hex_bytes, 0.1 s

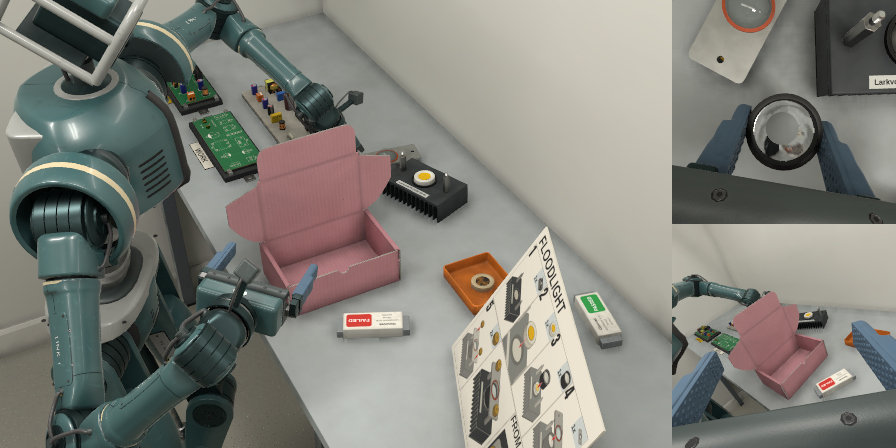R -149 874 1043, 31 12 94, 94 12 -33, 110. L -36 1200 1736, 35 91 21, 51 0 -86, 55. Base. Camera 1267, -4 61 79, 100 7 0

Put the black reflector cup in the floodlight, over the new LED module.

8008008008008008000008E588177B76F7CF95388A800800800
